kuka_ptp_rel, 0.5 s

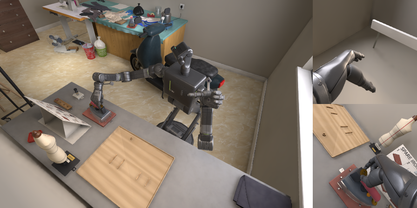R joints 57 52 -20 85 73 -88 -19, 547 -382 170, 0 0 -100, 84 54 0, 5, tips 14 35 123, 15 67 124, 7 44 65, -10 40 58, -22 41 52. L joints 70 31 0 131 -3 -64 91, 411 309 663, 84 -32 44, 0 -81 -59, 96, tips 15 12 123, 21 -106 124, 4 -106 125, -13 -107 122, -28 -104 102. Torso joints 246. Base. Camera 871 462 1088, -51 -44 -74, -67 74 3

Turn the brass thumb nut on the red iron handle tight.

R: PTP_REL {A1 -1.77, A2 1.05, A3 0.03, A4 5.08, A5 -5.91, A6 1.04, A7 13.29}
R: GRIP(0.0)
R: SET_ring({ring_x 0.5, ring_y 2.5, ring_z -1.2})
